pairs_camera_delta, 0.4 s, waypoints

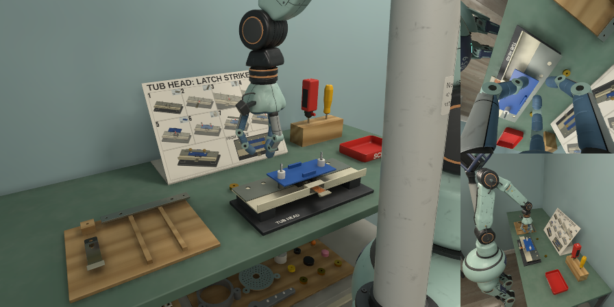R 75 -12 717, 4 92 39, -47 -32 82, 33, tips 0 -25 147, 21 12 146, -21 12 147. Base. Camera 422, -4 -92 -39

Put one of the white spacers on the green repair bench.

position x=+45 y=+19 z=+11 rotation rx=+0.0 ry=-0.4 rz=-0.2 grip=+1 thumb thumb_x=+0 thumb_y=+0 thumb_z=+0 index index_x=+0 index_y=+0 index_z=+0 middle middle_x=+0 middle_y=+0 middle_z=+0
